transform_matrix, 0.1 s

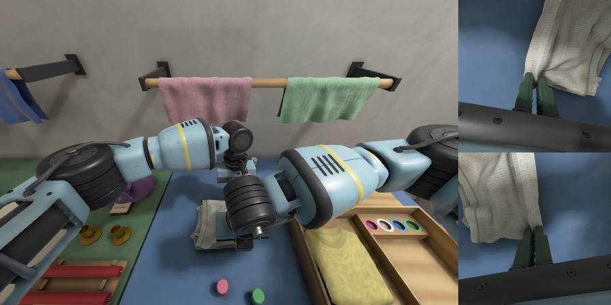R 394 -26 63, 18 2 -98, 7 -100 -1, 4. L 524 -20 61, -16 -1 -99, -8 100 0, 8. Base. Head 0 38. Camera 215 0 481, 79 0 -61, 0 -100 0
right matrix: 0.981 0.065 0.184 0.394 0.062 -0.998 0.020 -0.026 0.185 -0.008 -0.983 0.063; gripper: 0.004
left matrix: -0.984 -0.075 -0.160 0.524 -0.075 0.997 -0.010 -0.020 0.160 0.002 -0.987 0.061; gripper: 0.008
base: 0.000 0.000 0.000
head: 0.001 0.661

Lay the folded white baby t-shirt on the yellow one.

right matrix: 0.974 0.143 0.174 0.390 0.139 -0.990 0.034 -0.023 0.177 -0.009 -0.984 0.082; gripper: 0.006
left matrix: -0.975 -0.155 -0.158 0.519 -0.153 0.988 -0.022 -0.006 0.160 0.003 -0.987 0.081; gripper: 0.007
head: 0.001 0.663
